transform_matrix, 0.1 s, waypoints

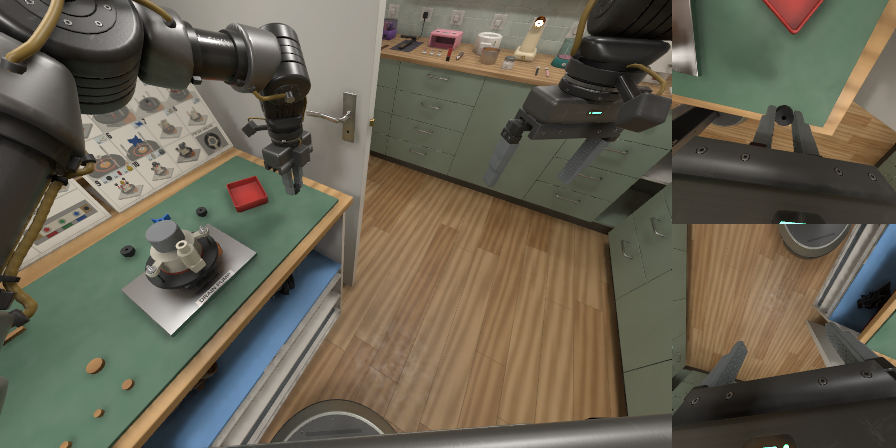R 425 -318 1125, 0 0 -100, 0 100 0, 110. L 614 68 968, -1 0 -100, 82 -57 -1, 23. Camera 129 -5 1361, 67 -4 -74, -6 -100 0
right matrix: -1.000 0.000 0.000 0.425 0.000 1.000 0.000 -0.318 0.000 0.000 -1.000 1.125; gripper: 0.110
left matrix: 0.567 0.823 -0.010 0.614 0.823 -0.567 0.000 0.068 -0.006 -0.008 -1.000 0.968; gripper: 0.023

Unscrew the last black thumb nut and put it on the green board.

right matrix: -1.000 0.003 0.000 0.425 0.003 1.000 0.000 -0.318 0.000 0.000 -1.000 1.125
left matrix: 0.850 0.527 0.001 0.630 0.527 -0.850 0.003 0.035 0.003 -0.002 -1.000 0.899; gripper: 0.019
